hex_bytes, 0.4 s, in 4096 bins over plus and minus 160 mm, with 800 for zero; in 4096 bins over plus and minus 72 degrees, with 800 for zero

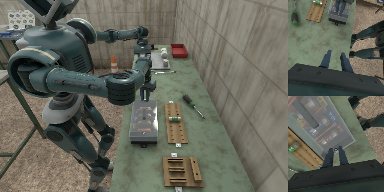R -7 545 692, 0 100 0, -91 0 42, 17. L -19 470 940, -1 82 -57, -100 0 3, 30. Camera 623, -1 61 80, 100 2 0

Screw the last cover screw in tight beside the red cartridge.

8008008007FF8017DEFEE800800800800800800B94
